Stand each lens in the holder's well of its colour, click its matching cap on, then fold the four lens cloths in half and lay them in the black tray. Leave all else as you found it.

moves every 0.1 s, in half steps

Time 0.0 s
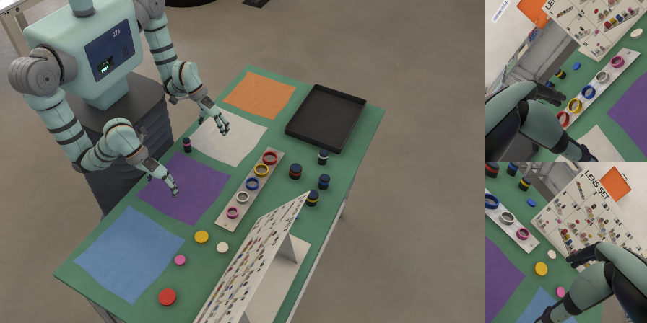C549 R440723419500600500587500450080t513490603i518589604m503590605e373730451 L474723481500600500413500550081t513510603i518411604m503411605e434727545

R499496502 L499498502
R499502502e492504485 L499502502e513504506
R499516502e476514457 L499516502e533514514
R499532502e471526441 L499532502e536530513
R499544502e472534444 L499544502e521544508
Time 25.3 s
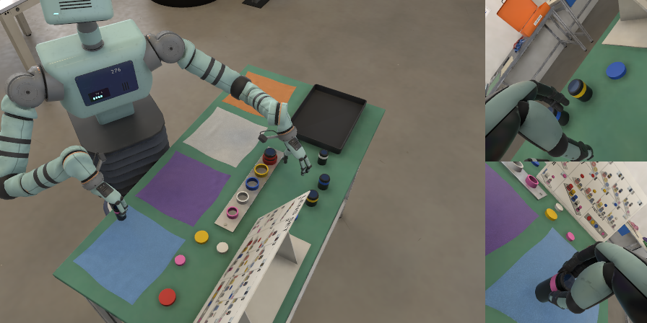C549 R402748415500600500582500443022t512522604i518557605m503557605e316735428 L545747456499600501424499564062t513497605i518423606m504423605e498724536

L534500448498498499500t500501500
L534500448
L534500448t500501500i500499500
L533500451i500501500
L527504458m500501500
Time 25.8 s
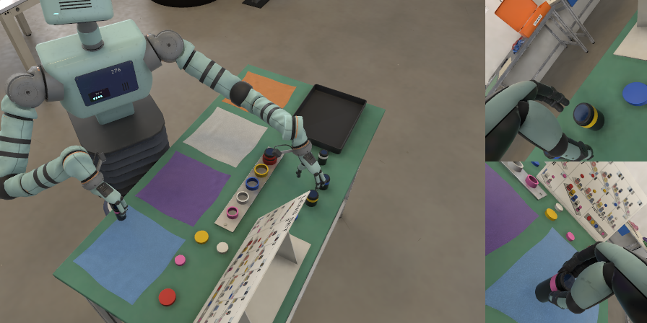C549 R402748415500600500582500443022t512522604i518557605m503557605e315735428 L556749442499600500423499564063t512498605i518422606m504423605e498717518

L519508469t500496500i500502500m500502500
L511514481t500499500i500501500m500501500
L505514494t500496500i500502500m500502500
L500514500t500501500i500501500m499500500
L497510501m499500500
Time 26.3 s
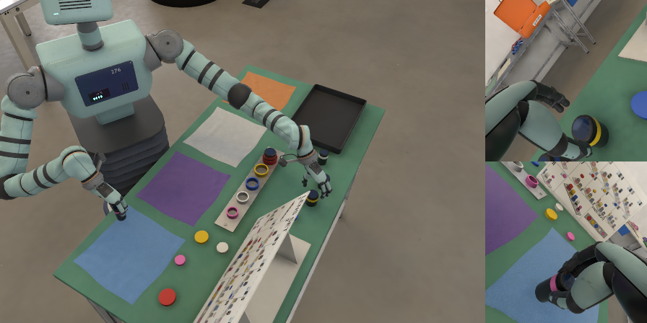C549 R402748415500600500582500443022t512522604i518557605m503557605e315735429 L559753437499600500423499564058t513495605i518425606m503425605e497713511

L497504501i500499500m500499500
L497500501
Lm501500500
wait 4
L496496503
hold
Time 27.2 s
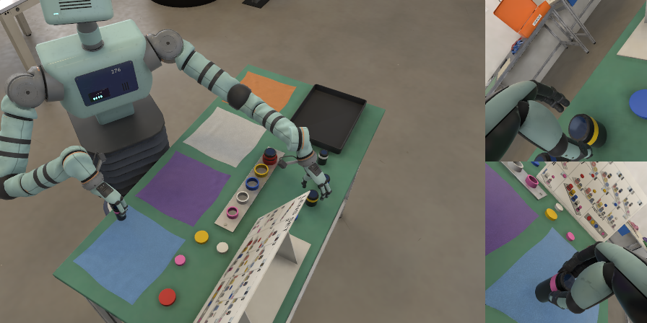C549 R402748415500600500582500443022t512522604i518557605m503557605e315735428 L559755437500600500423500564060t512497605i518424606m504424605e497714511

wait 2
L496500503i500501500
L496506503t500497500m500502500
L496510503t500499500
L496512503t500496500i500502500
L498514504t501488500i500508500m500504500
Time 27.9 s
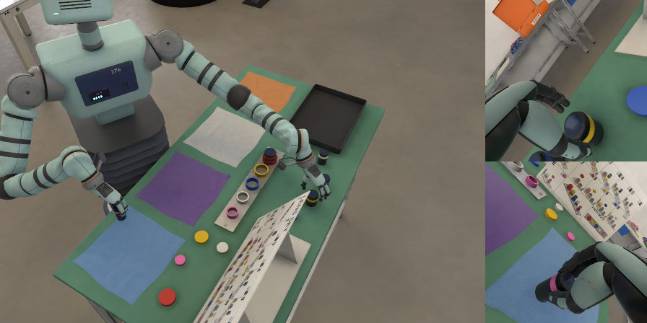C549 R402748415500600500582500443022t512522604i518557605m503557605e315735428 L559757437500600500423500564057t513495605i518425606m504426605e496715511

L498514504t500501500i500499500m499500500
L497512501t500493500i500504500m500504500
L497510501t500504500i500499500m500501500
L497504501m500501500
L496500503m500499500
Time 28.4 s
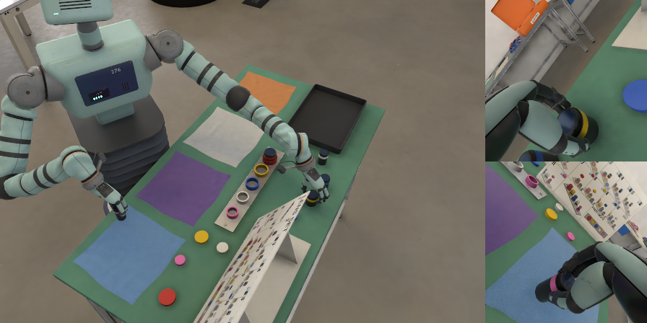C549 R402748415500600500582500443022t512522604i518557605m503557605e315735428 L559761437500600500423500564050t513491605i518429606m504429605e496716511

hold
hold
Lt500499500i500501500m500503500
Lt500497500i500504500m500505500
hold
Lt500497500m500505500
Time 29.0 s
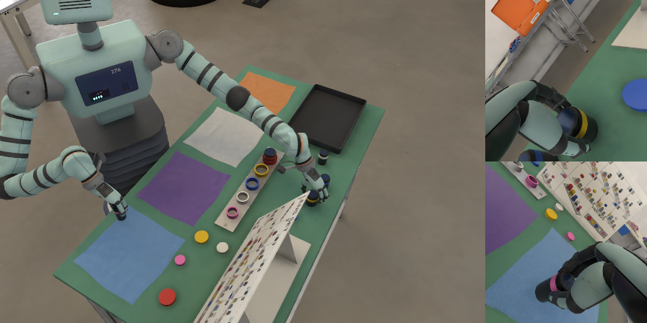C549 R402748415500600500582500443022t512522604i518557605m503557605e315735428 L559761437500600500423500564047t513491605i518431606m504432605e496716511

Rt503526490i499480492m501491496 Lt500496500i500505500m500505500
Lm500505500
Lt500496500i500505500m500505500
Lt500496500i500506500m500499500
Lt499500500i500507500m500499500
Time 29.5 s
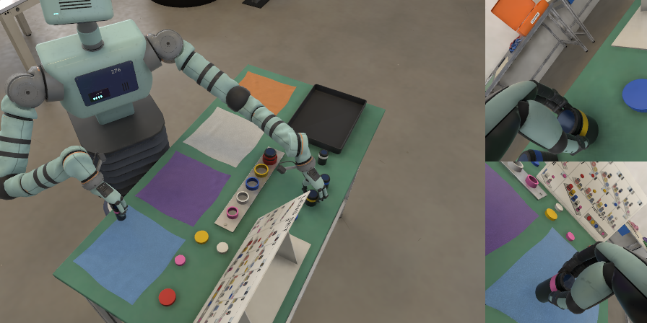C549 R402748415500600500582500443022t512521604i517556605m503556604e315735428 L559761437500600500423500564039t513488605i518436606m504437606e496716511

Lt500490498i500507498m500504499
Lt501479495i499513496m500509498
Lt502480496i499511497m500507498
Lt501485497i499509498m500504499
Lt501482497i500511498m500506499
